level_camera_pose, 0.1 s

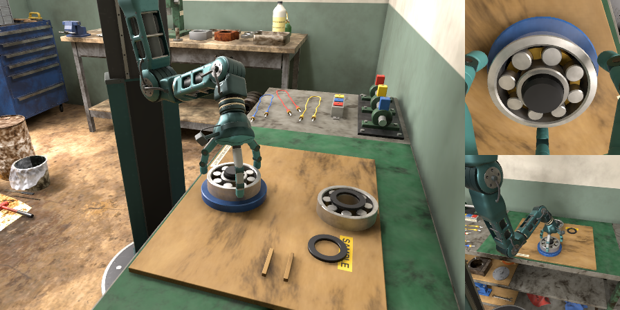R -1 432 743, 0 100 -1, -18 1 98, 140, tips 0 -79 153, 68 39 153, -68 39 153. Base. Camera 502, 0 46 89, 100 1 0
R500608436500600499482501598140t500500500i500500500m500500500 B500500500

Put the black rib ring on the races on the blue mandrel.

R500600436500600500482500598123t500509500i490494500m509495500
